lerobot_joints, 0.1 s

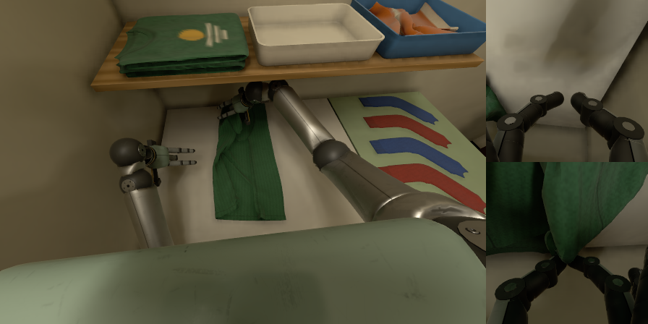R joints 49 11 -34 66 -51 -49 -20, 762 -42 844, 54 29 -79, -30 94 14, 0, tips 0 -9 145, 23 89 140, 0 7 147, -23 77 145. L joints -2 -9 9 130 -7 -100 -95, 501 244 852, 46 -4 -89, 1 100 -4, 7, tips 0 13 145, 23 -101 130, 0 -11 146, -23 -99 132. Torso joints 701. Base. Head -6 59. Camera 122 -7 1412, 51 -6 -86, -11 -99 0
{"right_j1.pos": 48.8, "right_j2.pos": 11.3, "right_j3.pos": -34.3, "right_j4.pos": 65.8, "right_j5.pos": -51.2, "right_j6.pos": -48.8, "right_j7.pos": -20.5, "right_grip.pos": 0, "right_thumb_x.pos": 0.0, "right_thumb_y.pos": -9.3, "right_thumb_z.pos": 145.3, "right_index_x.pos": 23.0, "right_index_y.pos": 88.9, "right_index_z.pos": 140.1, "right_middle_x.pos": 0.0, "right_middle_y.pos": 7.3, "right_middle_z.pos": 147.0, "right_ring_x.pos": -23.0, "right_ring_y.pos": 77.3, "right_ring_z.pos": 145.3, "left_j1.pos": -1.8, "left_j2.pos": -9.3, "left_j3.pos": 9.0, "left_j4.pos": 129.8, "left_j5.pos": -6.6, "left_j6.pos": -99.7, "left_j7.pos": -95.4, "left_grip.pos": 5, "left_thumb_x.pos": 0.0, "left_thumb_y.pos": 13.4, "left_thumb_z.pos": 145.1, "left_index_x.pos": 23.0, "left_index_y.pos": -101.4, "left_index_z.pos": 130.3, "left_middle_x.pos": 0.0, "left_middle_y.pos": -11.0, "left_middle_z.pos": 146.4, "left_ring_x.pos": -23.0, "left_ring_y.pos": -98.9, "left_ring_z.pos": 132.5, "t1.pos": 701.3, "forward.pos": 0.0, "left.pos": 0.0, "turn_left.pos": 0.0, "pan.pos": -6.3, "tilt.pos": 58.8}

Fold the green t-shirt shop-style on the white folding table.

{"right_j1.pos": 48.5, "right_j2.pos": 10.5, "right_j3.pos": -35.9, "right_j4.pos": 67.6, "right_j5.pos": -48.4, "right_j6.pos": -48.7, "right_j7.pos": -20.9, "right_grip.pos": 0, "right_thumb_x.pos": 0.0, "right_thumb_y.pos": 24.5, "right_thumb_z.pos": 122.9, "right_index_x.pos": 23.0, "right_index_y.pos": 89.3, "right_index_z.pos": 139.7, "right_middle_x.pos": 0.0, "right_middle_y.pos": -39.1, "right_middle_z.pos": 108.1, "right_ring_x.pos": -23.0, "right_ring_y.pos": 77.2, "right_ring_z.pos": 145.4, "left_j1.pos": -1.8, "left_j2.pos": -9.3, "left_j3.pos": 9.0, "left_j4.pos": 129.8, "left_j5.pos": -6.6, "left_j6.pos": -99.7, "left_j7.pos": -95.4, "left_grip.pos": 6, "left_thumb_x.pos": 0.0, "left_thumb_y.pos": 12.9, "left_thumb_z.pos": 144.9, "left_index_x.pos": 23.0, "left_index_y.pos": -102.9, "left_index_z.pos": 128.9, "left_middle_x.pos": 0.0, "left_middle_y.pos": -11.2, "left_middle_z.pos": 146.4, "left_ring_x.pos": -23.0, "left_ring_y.pos": -102.1, "left_ring_z.pos": 129.2, "t1.pos": 701.3, "forward.pos": 0.0, "left.pos": 0.0, "turn_left.pos": 0.0, "pan.pos": -6.3, "tilt.pos": 58.8}
